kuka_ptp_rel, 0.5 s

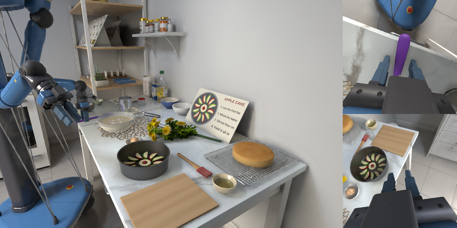R joints 26 -6 129 0 -77 0, 481 -409 252, 65 -31 -70, -43 -90 0, 25. L joints 3 -31 116 0 -85 -141, 236 222 13, -1 0 -100, -66 75 0, 46. Torso joints 729. Base. Camera 816 -1052 502, 0 94 -34, 100 0 0

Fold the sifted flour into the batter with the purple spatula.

R: PTP_REL {A1 -0.05, A2 0.05, A3 -0.06, A4 -0.05, A5 0.00, A6 0.04}
L: PTP_REL {A1 0.00, A2 0.09, A3 0.02, A4 0.00, A5 -0.18, A6 0.03}
L: GRIP(0.0)
